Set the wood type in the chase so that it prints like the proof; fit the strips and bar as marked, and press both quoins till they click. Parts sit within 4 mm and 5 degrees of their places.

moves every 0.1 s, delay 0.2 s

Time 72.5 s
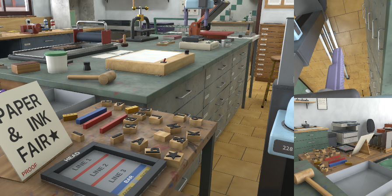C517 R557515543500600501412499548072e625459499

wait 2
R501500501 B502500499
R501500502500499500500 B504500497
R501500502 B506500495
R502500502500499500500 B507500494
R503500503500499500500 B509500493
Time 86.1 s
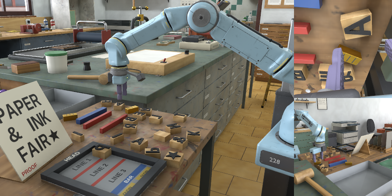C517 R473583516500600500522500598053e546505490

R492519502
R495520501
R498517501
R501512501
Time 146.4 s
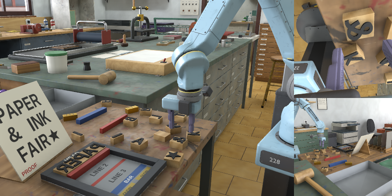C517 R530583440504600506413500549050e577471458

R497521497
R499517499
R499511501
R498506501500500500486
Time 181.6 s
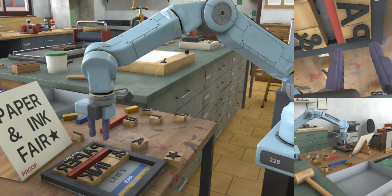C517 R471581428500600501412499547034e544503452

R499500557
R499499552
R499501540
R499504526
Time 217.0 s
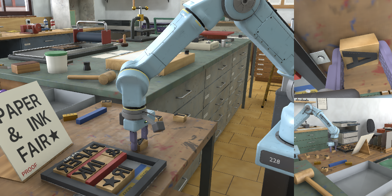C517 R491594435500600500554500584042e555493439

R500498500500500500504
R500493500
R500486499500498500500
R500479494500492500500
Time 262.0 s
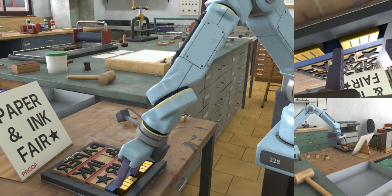C517 R491586390459591508454487412054e561491429

R490502487508500496500
R495503492505500497500
R499505497
R500507500
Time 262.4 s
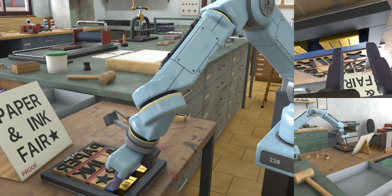C517 R487586384464592518453500411030e558498423

R500509500
R500512500
R500516500
R500519500
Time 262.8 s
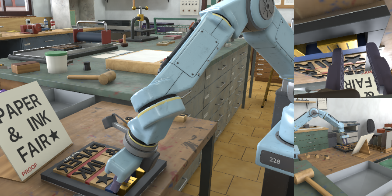C517 R487587384464591519453500412030e557500422

R500522500
R500523500
hold
hold
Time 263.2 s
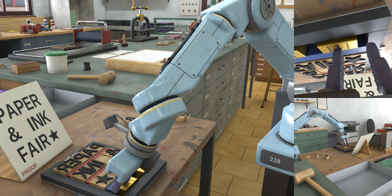C517 R487587384463591519453499412030e557500421

R500517500
R500511500
R500506500
R500500500
R499495499
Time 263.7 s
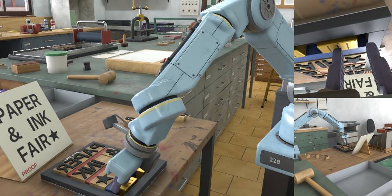C517 R487587384464591519453500412030e558500421

R499487499
R500474500
R502462501499500500540
R505452503499500498540
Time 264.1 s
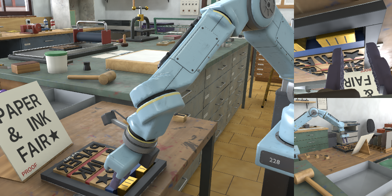C517 R487583384465592519453500412030e558499422

R509448506498500496540
R516452510497500494500
R525459514495500491500
R534475519493500487500
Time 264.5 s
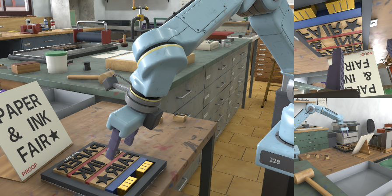C517 R490563386468593517453500411063e563490427

R540488523492500485500
R540497523492500485500
R537500519493501486500
R526501514495501489500
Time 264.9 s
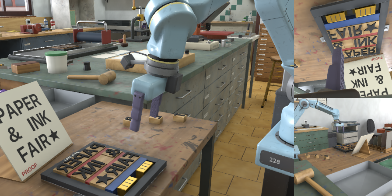C517 R505553395486599507454500411072e570479439

R517501509497500493500
R508501504
R502501502
hold
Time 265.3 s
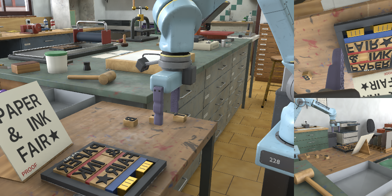C517 R515553400499600500454500411072e574474448

hold
hold
hold
hold
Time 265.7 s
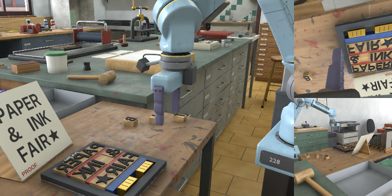C517 R515553401500600500454500411072e575474448

hold
hold
hold
hold
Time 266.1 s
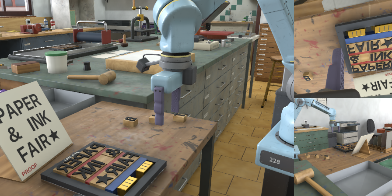C517 R515553401500600500454500411072e575474448

hold
hold
hold
hold
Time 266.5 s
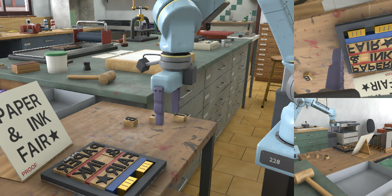C517 R515553401500600500454500411072e575474448

done
